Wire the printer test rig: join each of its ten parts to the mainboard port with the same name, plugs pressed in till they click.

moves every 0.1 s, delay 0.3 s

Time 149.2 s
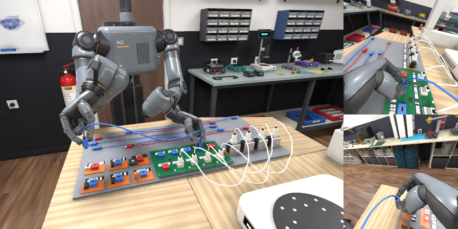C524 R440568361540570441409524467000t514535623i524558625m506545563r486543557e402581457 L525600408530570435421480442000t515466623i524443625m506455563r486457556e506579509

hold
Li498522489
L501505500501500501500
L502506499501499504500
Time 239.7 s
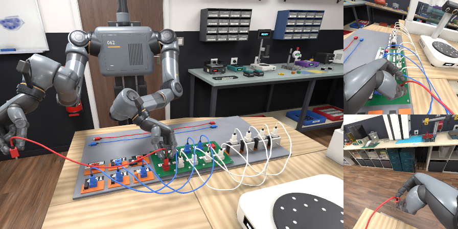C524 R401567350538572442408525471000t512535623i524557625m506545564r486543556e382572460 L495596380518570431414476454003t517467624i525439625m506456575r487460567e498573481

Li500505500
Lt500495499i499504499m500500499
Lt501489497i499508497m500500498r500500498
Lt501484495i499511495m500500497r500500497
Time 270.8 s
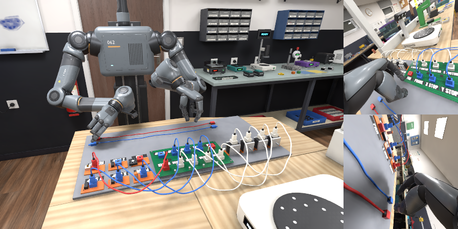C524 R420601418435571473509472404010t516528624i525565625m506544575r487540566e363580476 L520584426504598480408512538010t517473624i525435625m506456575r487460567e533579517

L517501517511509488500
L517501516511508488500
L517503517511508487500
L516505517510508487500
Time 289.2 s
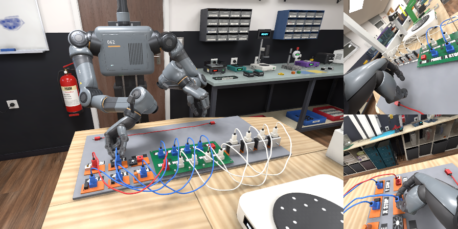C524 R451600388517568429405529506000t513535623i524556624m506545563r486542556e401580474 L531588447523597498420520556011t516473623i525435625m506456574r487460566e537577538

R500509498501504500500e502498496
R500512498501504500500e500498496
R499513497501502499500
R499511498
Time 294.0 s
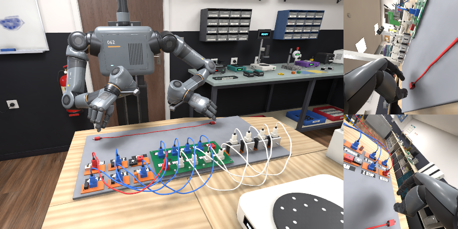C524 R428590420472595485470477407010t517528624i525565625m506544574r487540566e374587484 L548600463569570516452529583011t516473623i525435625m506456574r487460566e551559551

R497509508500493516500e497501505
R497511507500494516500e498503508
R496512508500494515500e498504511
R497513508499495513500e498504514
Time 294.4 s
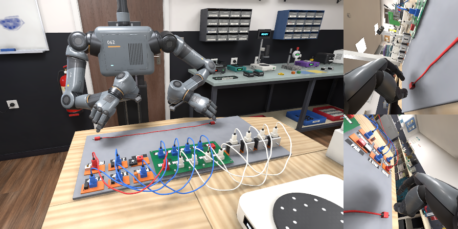C524 R426592423454587483486474405010t517528624i525565625m506544574r487540566e372587486 L548600463569570516452529583011t516473623i525435625m506456574r487460566e551559551

R496513507499497508500e499505519
R496513507e499505521
R497508505e499503514
Re499501505
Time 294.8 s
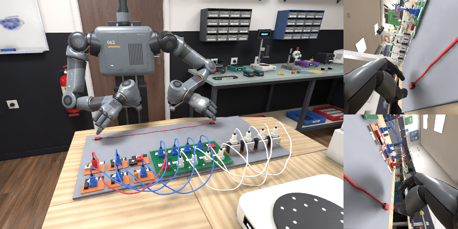C524 R424596426437574477502472404010t517528624i525565625m506544574r487540566e372588490 L548600463569570516452529583011t516473623i525435625m506456574r487460566e551559550

hold
hold
R498505501500502500500e502502505 L499505500
R496510501500503500500e504503510 L497510500500501500500
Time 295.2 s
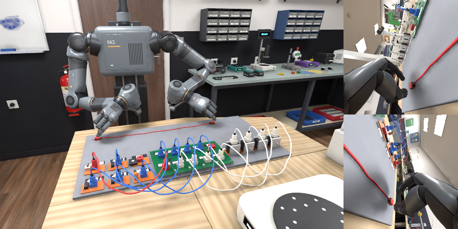C524 R422601429434571476505472404010t517528624i525565625m506544574r487540566e371590496 L548600463569570516452529583011t516473623i525435625m506456574r487460566e551559550

R496512501e503503512 L498512500
R498511501500501500500e503502511 L499511500
R499509501e503502510 L499509500
R500507500e503501508 L500507499
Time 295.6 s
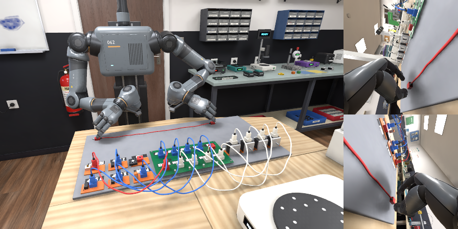C524 R421602429433571477503472404010t517528624i525565625m506544574r487540566e372590498 L547601463569570516452529583011t516473623i525435625m506456574r487460566e551560550

Re501501505 Lt501500501
Rt503497501 L501504500t503501501
R499505498t504500501i500498500 Lt503500501i500502500
Rt503502501i499495500e500501504 Lt503497501i500504501
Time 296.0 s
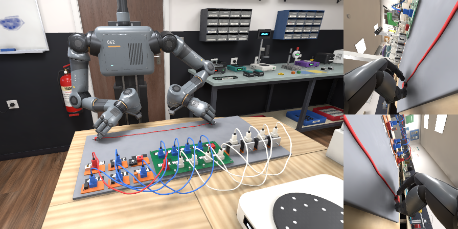C524 R421606429433571478501472404008t514530623i525565625m506544574r487540566e374591502 L547605463570570515452529583010t514472623i525435625m506456574r487460566e550561550

Rt503503501 Li500504500
Rt503504501i499495500e500501505 Lt503496501i500505500
Rt504504501i500495500 Lt503495500i500506499
Rt504504500i500495500 Lt503495500
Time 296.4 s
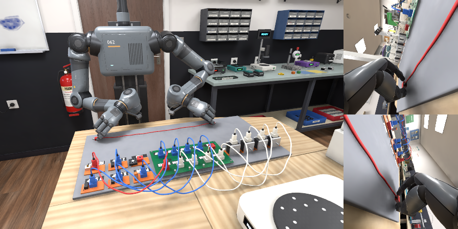C524 R421606429433571478501472404006t513531623i525563625m506544574r487540566e374592503 L547605463569570516452529583007t514470623i525436625m506456574r487460566e550561550

Rt504505499i499494498 L501503499t503495499i499504499
Rt505514495i499485493m500500498r500500498 Lt504486496i499513495m500500498r500500498
Rt506523490i498476488m500500497r500500497 Lt505477491i498522490m500500497r500500497
Rt505523490i498475487m500500497r500500497 Lt506476490i498525488m500500497
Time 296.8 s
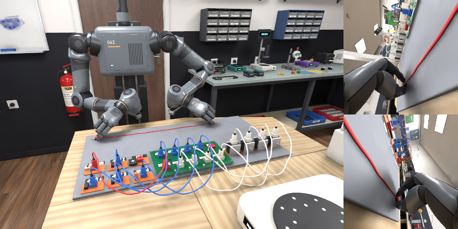C524 R421606429433571478501471404001t513534624i525560626m506544574r487540566e375592505 L547605463569570516452529583001t514466624i525441625m506456574r487460566e550561550

R500503500t506523491i498475488m500500497r500500497 Lt506476490i498525488m500500497r500500497
Rm500500497r500500497e502500504 Lm500500497r500500497
Rm500500497r500500497 L500501500m500500497
R500501500m500500497r500500497e503500505 L500500500t509478491m500500497r500500497
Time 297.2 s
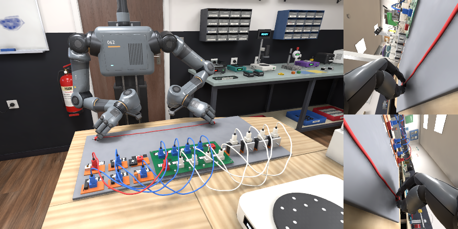C524 R421606429433571478501471404000t512538622i525559625m506544572r487540564e375592505 L547606463570570515452529583000t513463623i525442625m506456572r487460564e550561550

R500497500 L500496500
R502490501m500500497r500501498 L499489499t509481493i498522490m500500497r500499497
R503484501t508519493i498478490m500500497r500501498 L497483499t508488496i499515494m500500497
R504483501t508512496i499485494m500500497 L496482499t508491498i499512496m500500497r500499498
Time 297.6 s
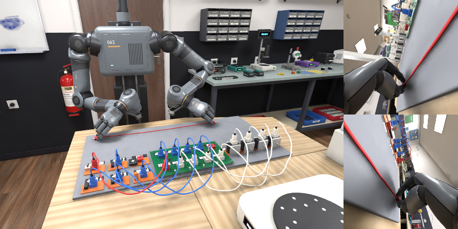C524 R421606429433571478501471404000t511538622i525558625m506544568r487540560e376592506 L547606463570570515452529583000t511462622i524442625m506456568r487460560e550561550

R504485501t508508498i499488496m500501498r500501499 L495485499m500499498r500499499
R503491501 L497491499r500499499
R502496500t506510497r500501499 L499497500t504488496i499512495
Rt504511497r500501499
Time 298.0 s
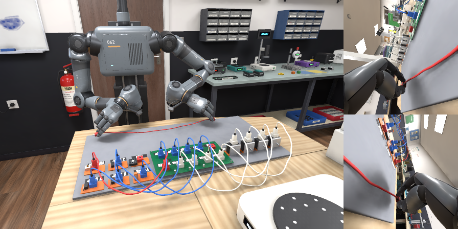C524 R422601429433571478501472404000t511537622i524558625m506544564r487541557e378592505 L546599463569570515452529583000t514464623i525442625m506456564r487459557e550561550

hold
hold
hold
hold
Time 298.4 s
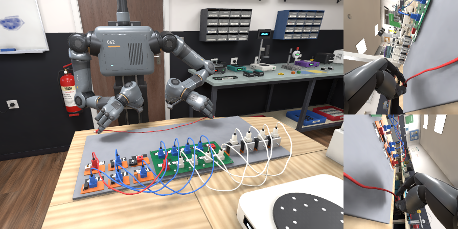C524 R423598429433571478501472404000t515535623i524558625m506545563r486542556e379592505 L545597463569570516452529583001t515465623i524442625m506455563r486458556e550561549

R502491496501502493500 L499491497496498506500
R504480492501504486500 L499483494493495513500
R506476489501506484500t503512496i499489495 L499480493492494516500t502488497r500499500e499501503
R507477488500506484500 L499481492492494515500
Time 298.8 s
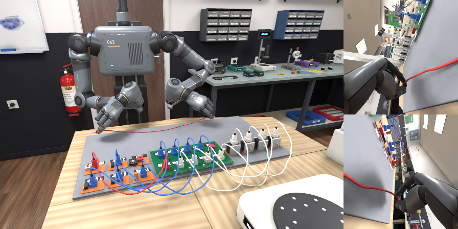C524 R423598429434572479501472404000t514535623i524558625m506545563r486543556e379592505 L545597462568571515452529583000t515465623i524442625m506455563r486458556e550561549

R507479486500506484500 L499482491491494514500
R506481484500507484500e520496489 L498483490491493514500
R507482483499507484500e515495483 L498484489491493514500
R507484482499507484500e510495480 L499486486491493514500
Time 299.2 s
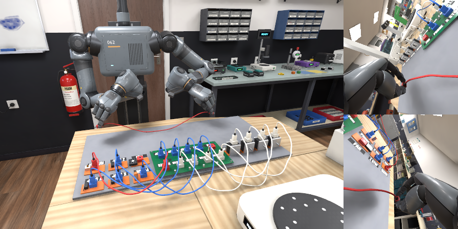C524 R426588425452586484486475404000t514535623i524558624m506545563r486543556e387592503 L544589459549587511438526574000t514465624i524442625m506455563r486457556e550562551

R507487480499507484500e508494479 L499488485490493513500
R507489479498507484500e506494479 L499490484490493513500
R507490479498508484500t503512496i499488495e505494480 L499492484490493513500
R507492478498508485500e504493481 L499493483490492512500
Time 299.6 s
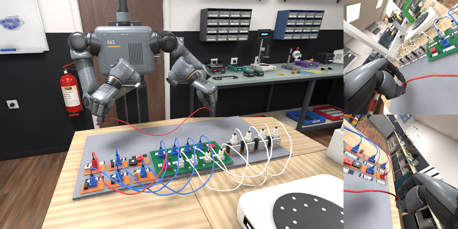C524 R430581417473596488470479407000t514535623i524558624m506545563r486543556e394590496 L542583453528596502426520564000t514465624i524442625m506455563r486457556e545567549

R507493478497509485500i499488496e502493483 L499495483490491512500
R507494478497509485500t504515496i499486495e501494484 L499497483489491512500
R507495478497509485500t505517494i499483493e501494484 L499498483489491511500
R507495478497510486500t505519493i498480491e500493485 L499499483490490511500
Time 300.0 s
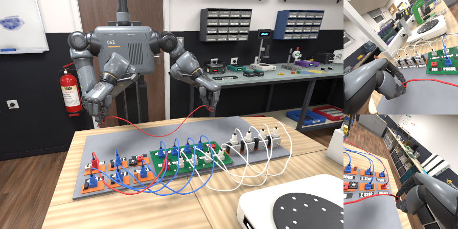C524 R434578408492599487456485411000t513536623i524558624m506545563r486543556e397587487 L541580447511599491417514553000t514465624i524442625m506455563r486457556e540574543

R507495478496510486500t506521492i498478490e499493485 L499500482489490511500
R507495478496510486500t507523491i498476488e500493487 L499501482489490510500
R507496478496511487500e505493490 L499503483489489509500
R508496478496511487500t509523491e505493490 L498504483489488509500
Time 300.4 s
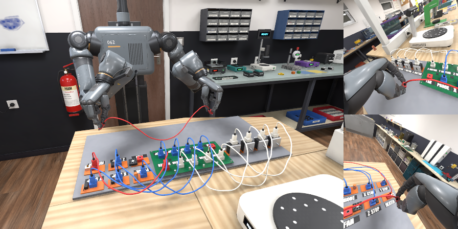C524 R438575397515597482439494421000t511537622i524557624m506545563r486543556e397584480 L540579437494596473407504537000t514465624i524442625m506455563r486457556e534579538

R509495479496512488500t510523491i498478489e503493488 L498506483490488509500
R508495479495512488500e505492489 L497508484490488508500
R508496479495512488500e505492489 L497510485489487508500
R509496479495513489500e503491486 L497513486490486507500
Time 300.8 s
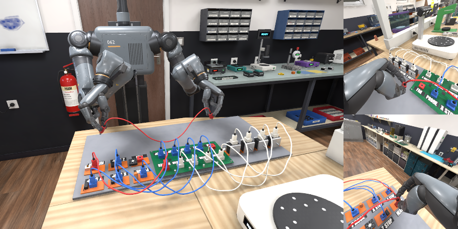C524 R442573387530591472427504432000t509537622i524556624m506545563r486543556e398581475 L539580429486589456402495521000t514465624i524442625m506455563r486457556e528584533

R509495479495514490500t511521492i498480490e502489484 L497515488490486506500
R509495479495513490500t511523491i498477489e502487484 L497516489490487506500
R510496479496513490500t511517495i499484493e503486485 L497520490492488505500
R510496480496514491500t510514496i499486494e505485484 L497521492494490504500
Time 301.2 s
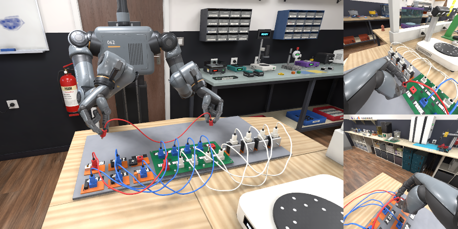C524 R446571378538584461417512445000t509537622i524556624m506545563r486543556e400577469 L538584423486580442401486504000t514465624i524442625m506455563r486457556e520587531

R508496482496513492500t509510498i499490496e503486485 L498520493496494502500
R506497486497510494500t508511497e501488487 L499517495
R503498493498505497500t506512496e500493493 L499509498
hold
